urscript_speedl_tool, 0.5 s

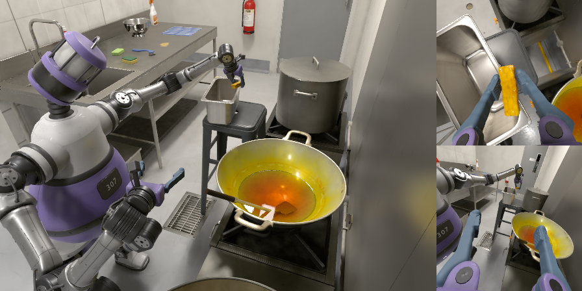R -165 517 619, 19 13 97, 98 5 -20, 100. L 99 612 1425, 32 87 37, 86 -10 -51, 26. Camera 1172, -1 57 82, 100 1 0

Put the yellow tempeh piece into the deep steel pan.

speedl(in_tool([0.000, 0.000, 0.000, 0.00, 0.00, 0.00]), a=5) # right
rq_move(0) # right
speedl(in_tool([0.132, -0.163, 0.071, 0.13, -0.03, -0.31]), a=5) # left
rq_move(193) # left
